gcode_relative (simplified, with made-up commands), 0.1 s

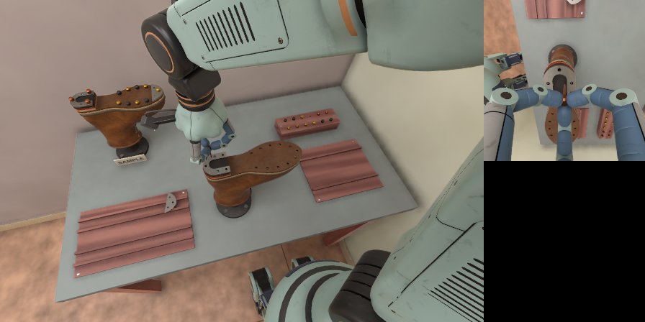R 325 196 320, 0 -1 -100, 86 -52 0, 6, tips 0 -11 132, 9 6 132, -10 6 133. Base. Head -14 60. Camera 37 194 747, 49 -12 -86, -24 -97 0

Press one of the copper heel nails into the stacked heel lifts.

G91 G1 X-2.8 Y5.0 Z-4.1 A0.0 B0.0 C0.0 S21.2
M100 (thumb) 0.0 -1.7 2.9
M100 (index) 1.0 0.2 3.0
M100 (middle) -1.0 0.2 3.0
